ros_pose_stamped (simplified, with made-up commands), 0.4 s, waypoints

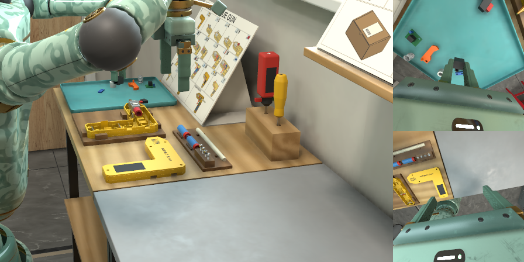R 441 -262 261, 0 1 -100, 0 -100 -1, 110. L 472 430 62, 0 0 -100, -81 -58 0, 24. Base. Camera 95 -1418 616, 30 88 -36, 95 -32 2
right_pose: {position: {x: 0.4405, y: -0.2622, z: 0.2611}, orientation: {x: -1.000, y: -0.001, z: -0.001, w: 0.003}}
right_gripper: {position: 0.1100}
left_pose: {position: {x: 0.4716, y: 0.4302, z: 0.0615}, orientation: {x: 0.889, y: -0.458, z: -0.001, w: 0.001}}
left_gripper: {position: 0.0239}
base: {forward: 0.0000, left: 0.0000, turn_left: 0.000}

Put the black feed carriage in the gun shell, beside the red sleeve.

right_pose: {position: {x: 0.4405, y: -0.2624, z: 0.2611}, orientation: {x: -1.000, y: -0.001, z: -0.001, w: 0.003}}
left_pose: {position: {x: 0.4710, y: 0.3435, z: 0.0923}, orientation: {x: 0.945, y: -0.326, z: -0.003, w: 0.001}}
left_gripper: {position: 0.0206}
base: {forward: 0.0002, left: -0.0001, turn_left: 0.000}
